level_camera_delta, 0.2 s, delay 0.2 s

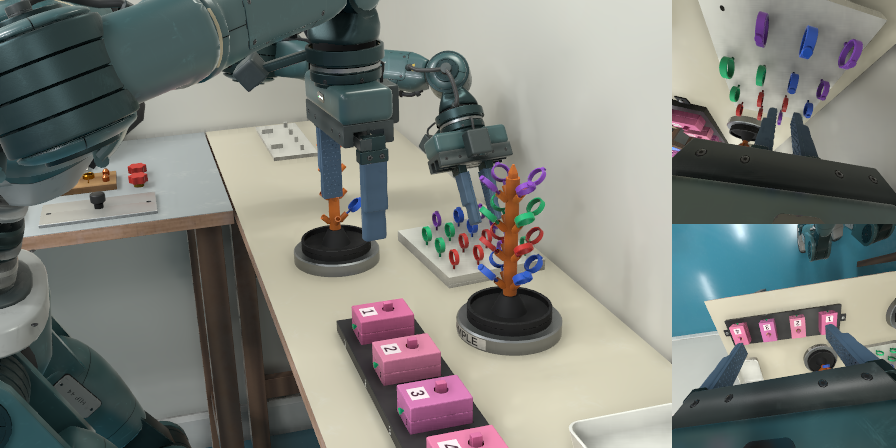R 1 288 769, 0 100 0, -32 0 95, 110. L 187 451 1141, 18 84 -51, 95 -1 32, 21. Base. Camera 515, -2 37 93, 100 5 0

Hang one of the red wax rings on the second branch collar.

R500500500 L502525493499500499500 B500500500
